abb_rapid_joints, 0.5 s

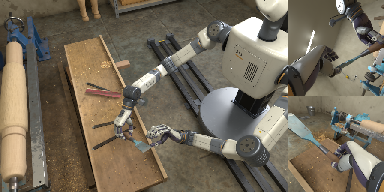R joints 34 29 -27 79 55 -51 17, 677 -186 135, 8 48 -87, 99 7 13, 22, tips 15 29 124, 20 66 125, 4 65 125, -12 63 122, -28 62 109. L joints 66 11 -119 79 -64 -86 95, 624 -51 225, 100 0 1, 1 56 -83, 33, tips 15 -23 124, 21 -71 126, 4 -71 126, -12 -72 122, -28 -74 109. Torso joints 262. Base. Camera 933 390 1159, -35 -55 -76, -82 57 -4
T_ROB_R: MoveAbsJ [34.2,29.4,-26.9,79.3,54.6,-50.6,16.8], vmax, fine, tool0;
T_ROB_R: g_MoveTo 21.7;
T_ROB_R: Set_thumb [14.5,28.7,124.0];
T_ROB_R: Set_index [19.8,65.7,125.4];
T_ROB_R: Set_middle [3.8,65.1,125.5];
T_ROB_R: Set_ring [-12.5,62.8,121.7];
T_ROB_R: Set_little [-27.8,62.0,109.4];
T_ROB_L: MoveAbsJ [66.3,10.7,-119.5,79.3,-63.5,-85.9,95.2], vmax, fine, tool0;
T_ROB_L: g_MoveTo 33.1;
T_ROB_L: Set_thumb [14.6,-22.9,124.3];
T_ROB_L: Set_index [20.9,-70.8,125.6];
T_ROB_L: Set_middle [4.1,-71.2,125.5];
T_ROB_L: Set_ring [-12.4,-71.8,121.7];
T_ROB_L: Set_little [-27.7,-74.1,109.2];
Set_torso [261.5];
Set_base [0.0,0.0,0.0];

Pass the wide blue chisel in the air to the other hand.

T_ROB_R: MoveAbsJ [34.2,29.4,-26.8,79.3,54.8,-50.6,16.8], vmax, fine, tool0;
T_ROB_R: g_MoveTo 6.6;
T_ROB_R: Set_thumb [15.3,64.0,109.0];
T_ROB_R: Set_index [19.8,44.2,117.6];
T_ROB_R: Set_middle [4.0,55.5,121.2];
T_ROB_R: Set_ring [-11.8,56.9,120.0];
T_ROB_R: Set_little [-27.7,62.4,109.4];
T_ROB_L: MoveAbsJ [65.1,8.1,-116.9,68.4,-65.4,-81.1,101.5], vmax, fine, tool0;
T_ROB_L: g_MoveTo 29.4;
T_ROB_L: Set_thumb [15.1,-26.8,123.8];
T_ROB_L: Set_index [20.9,-67.9,125.1];
T_ROB_L: Set_middle [4.1,-69.2,125.0];
T_ROB_L: Set_ring [-12.4,-68.8,121.7];
T_ROB_L: Set_little [-27.7,-70.1,109.2];
Set_base [0.1,0.2,0.0];
